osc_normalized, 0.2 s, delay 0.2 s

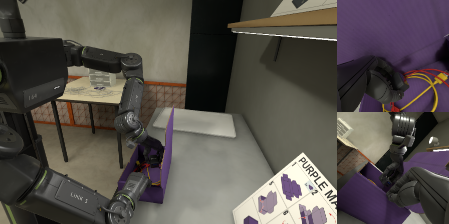R 517 -124 902, 7 65 -76, 7 76 65, 0, tips 10 38 103, 16 42 105, 4 45 105, -11 42 103, -23 44 92. L 534 14 900, 0 1 -100, -92 -38 -1, 29, tips 13 -18 104, 18 -60 105, 3 -60 105, -10 -60 102, -23 -59 92. Base. Camera 687 -594 1392, -15 90 -40, 98 18 3

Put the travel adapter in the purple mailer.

[0.000, 0.000, 0.000, 0.000, 0.000, 0.000, 1.00, 0.001, -0.019, 0.006, 0.003, 0.012, 0.006, 0.000, 0.000, 0.000, 0.000, 0.000, 0.000, 0.000, 0.000, 0.000, 0.000, 0.000, 0.000, 0.000, 0.000, 0.000, 0.64, 0.000, 0.000, 0.000, 0.000, 0.000, 0.000, 0.000, 0.000, 0.000, 0.000, 0.000, 0.000, 0.000, 0.000, 0.000, 0.000, 0.000, 0.000]
